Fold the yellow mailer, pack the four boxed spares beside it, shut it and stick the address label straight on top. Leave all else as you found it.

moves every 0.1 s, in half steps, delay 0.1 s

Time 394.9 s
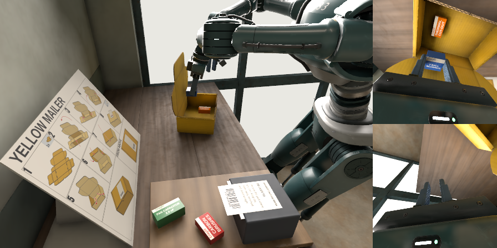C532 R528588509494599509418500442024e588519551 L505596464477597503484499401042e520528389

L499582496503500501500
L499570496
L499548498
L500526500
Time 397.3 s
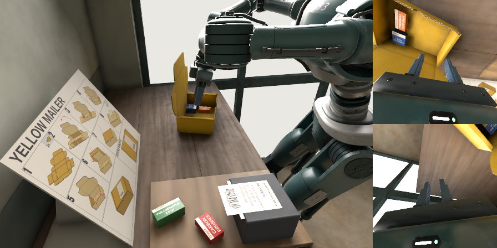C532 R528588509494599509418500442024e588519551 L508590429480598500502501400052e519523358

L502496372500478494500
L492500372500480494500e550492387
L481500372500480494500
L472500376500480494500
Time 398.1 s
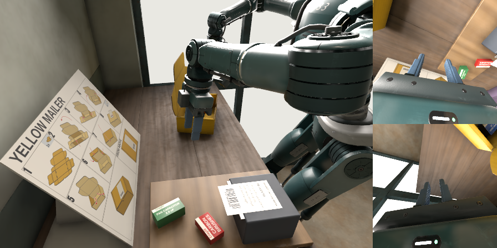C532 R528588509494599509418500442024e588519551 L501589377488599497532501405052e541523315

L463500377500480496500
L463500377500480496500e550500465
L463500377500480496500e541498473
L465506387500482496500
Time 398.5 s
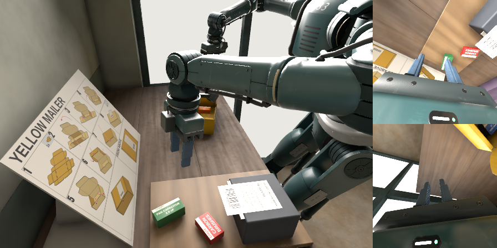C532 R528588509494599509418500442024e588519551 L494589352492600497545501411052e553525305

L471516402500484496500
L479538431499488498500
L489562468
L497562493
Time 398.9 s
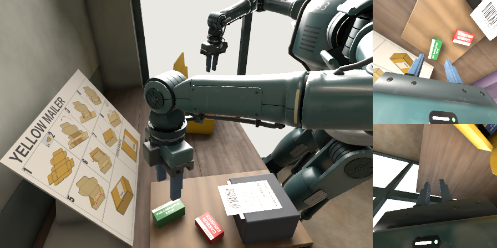C532 R528588509494599509418500442024e588519551 L488594334495600496554500416052e558526302

L500538500
L500512500
hold
hold
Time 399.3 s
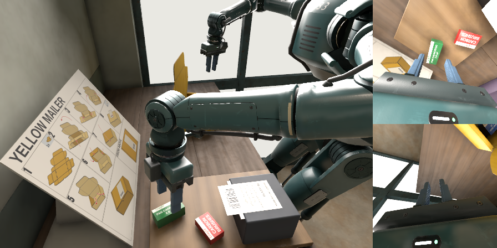C532 R528588509494599509418500442024e588519551 L488601333494600496554500416052e556527303

L500530504500502500496
L499556507500504500500
L500560506500504500500
L500544504
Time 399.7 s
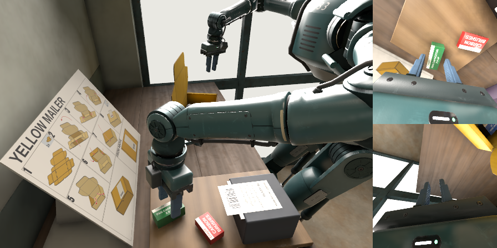C532 R528588509494599509418500442024e588519551 L488609334494600496553500415048e555529304

L500524500
hold
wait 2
L500500500500500500496
hold
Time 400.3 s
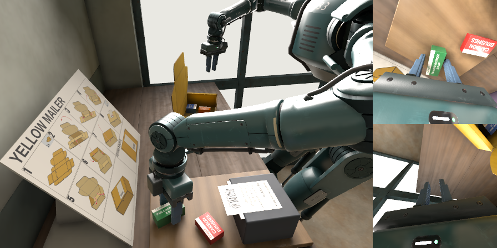C532 R528588509494599509418500442024e588519551 L488613334494600496552500415048e554530305

L500500500500500500496
L501500502500500500496
L501500502500500500496
L500500500500500500496
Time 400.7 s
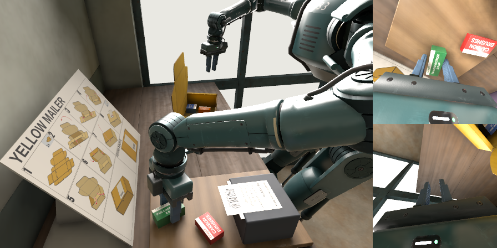C532 R528588509494599509418500442024e588519551 L488613335494600496552500415040e554530305

L500500500500500500496
L500500500500500500496
L500500500500500500496
L500500500500500500496
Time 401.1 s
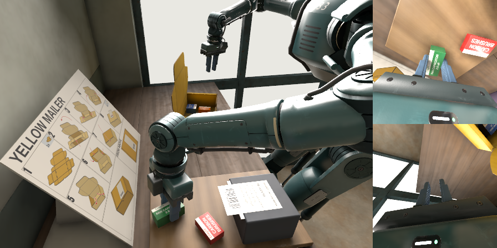C532 R528588509494599509418500442024e588519551 L488613335494600496552500415032e554530305

hold
L500500500500500500496
L500488500
L500464500500500500505
L500436500
L500414500
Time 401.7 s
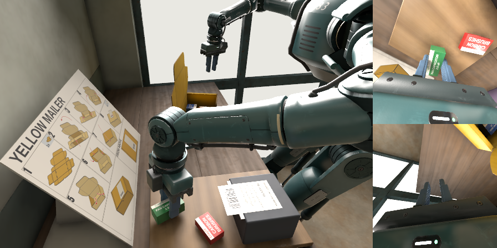C532 R528588509494599509418500442024e588519551 L488608335494600496552500415031e554529304

Re500502500 L503410507500502500500e512476493
L507418523500504500500
L516444552499510498500
L527474588499518498500
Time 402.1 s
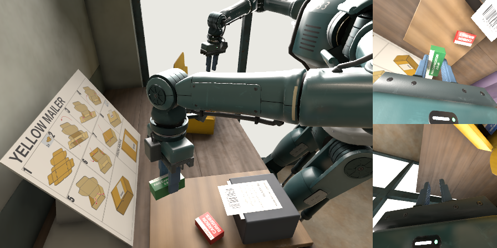C532 R528588509494599509418500442024e588519551 L489591338493600496550500414031e557525303

L534494616500524500500
L537500625500526500500
Re500502500 L537500623502526499500e450490537
L537500625502526499500
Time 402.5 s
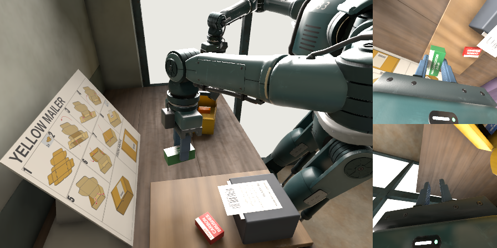C532 R528588509494599509418500442024e588519551 L496589361493600497535499406031e551525307

L537500625502526499500
L538500623500526500500
L536502621500524500500
L537502623502524499500e437492585
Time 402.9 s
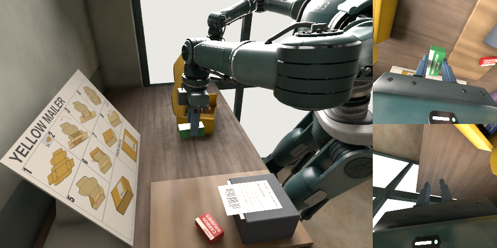C532 R528588509494599509418500442024e588520551 L504589387493600498517499401031e539523318

Re499492498 L530502624502526499500
L523502622502526499500
L512506620502524499500
L503512620502524499500
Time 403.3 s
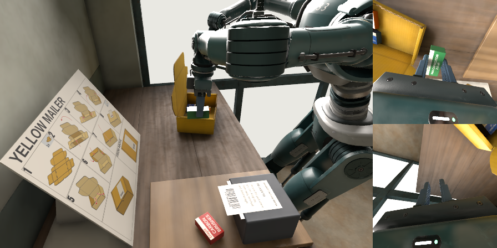C532 R528588509494599509418500442024e588519551 L509590412493600500499499400031e526522337

L496518609500522500500
L495530590501518502500
L495548558501512502500
L495566526
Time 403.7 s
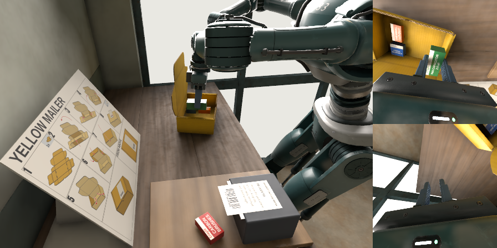C532 R528588510494599509418500442024e588519551 L509595433493600500485499401031e519525358

L497578503
L499582496
L499568498
L500548500
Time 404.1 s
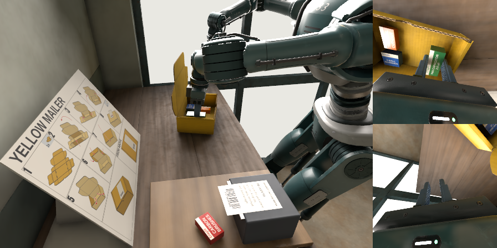C532 R528588509494599509418500442024e588519551 L508611435493600501484499401031e519533362

L500526500
hold
hold
hold
L500502500500500500510
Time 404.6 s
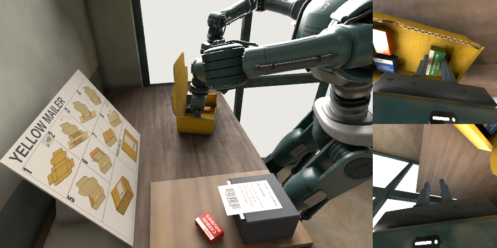C532 R528588509494599509418500442024e588519551 L508615435493600501483500401031e519536363

hold
hold
hold
L500486500
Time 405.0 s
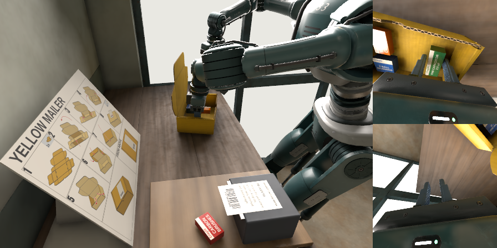C532 R528588509494599509418500442024e588519551 L508615435493600501483500401041e519537363

L500462500
L500434500
L500414500
L500426500
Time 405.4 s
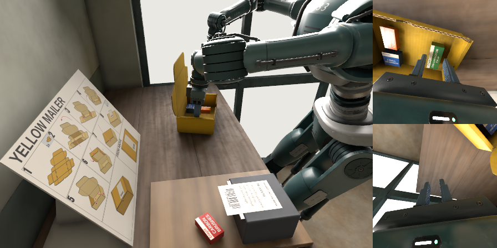C532 R528588509494599509418500442024e588519551 L508606435493600501483500401041e519533362

L500462500
hold
hold
hold
hold
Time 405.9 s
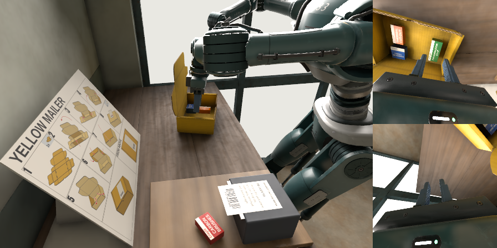C532 R528588509494599509418500442024e588519551 L508599435493600501483500401041e519528361

L501472480500496500533
L503448454499492498500
L505450416501484497500
L508474387501478497500e530480391
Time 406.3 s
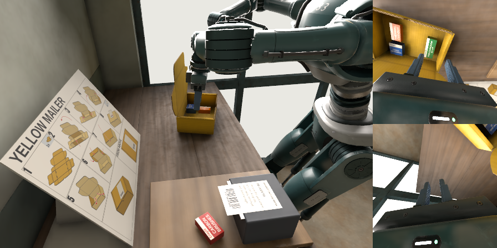C532 R528588509494599509418500442024e588519551 L509592428493600500487500401058e519525356

L507488372499476498500e542484380
L505492369499476498500e554492381
L503498367499476496500e563500389
L498498367499476496500
